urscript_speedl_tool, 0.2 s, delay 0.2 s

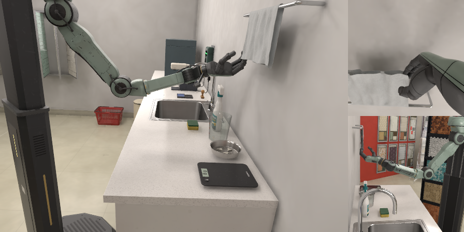R 289 81 1091, 39 -71 -59, 92 29 26, 40, tips 20 27 148, 27 85 150, 5 85 150, -16 87 145. Camera 543, 2 32 95, 100 -5 0

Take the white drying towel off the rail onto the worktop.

speedl(in_tool([-0.001, -0.029, 0.031, 0.00, 0.00, 0.00]), a=5)
rq_move(167)
set_thumb([0.000, 0.000, 0.000])
set_index([0.000, 0.000, 0.000])
set_middle([0.000, 0.000, 0.000])
set_ring([0.000, 0.000, 0.000])
